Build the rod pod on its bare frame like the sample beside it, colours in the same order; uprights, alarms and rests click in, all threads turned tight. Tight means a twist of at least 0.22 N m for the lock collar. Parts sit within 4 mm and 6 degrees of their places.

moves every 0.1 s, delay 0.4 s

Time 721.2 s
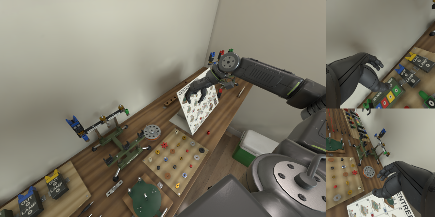C543 R541590359499600500400499508030t512518605i520561605m505561606r492534556l482533550e609553303 L364609262500600499563499422044t512489605i520433605m506432605r492466555l482467550e387557169 E470543

R536577506500495499500
R525583504
R518585502501498499500
R512585500501499499500
R508580499
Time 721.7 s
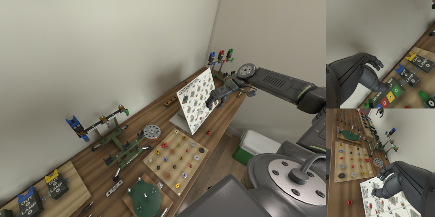C543 R567608364498600500400498495030t512518605i520561605m505561606r492534556l482533550e611553298 L364609262500600499563499423044t512489605i520433605m506432605r492466555l482467550e387557169 E470543

R504570499e478521526
R502552499
R501529500
hold
hold
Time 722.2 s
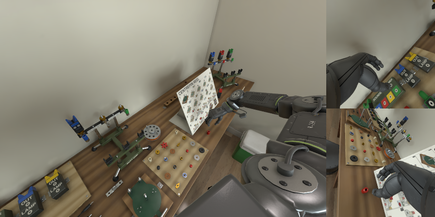C543 R574642365499600499400499492030t512518605i520561605m505561606r492534556l482533550e606560307 L364609262500600499563499423044t512489605i520433605m506432605r492466555l482467550e387557169 E470543

hold
hold
hold
hold
R499499499
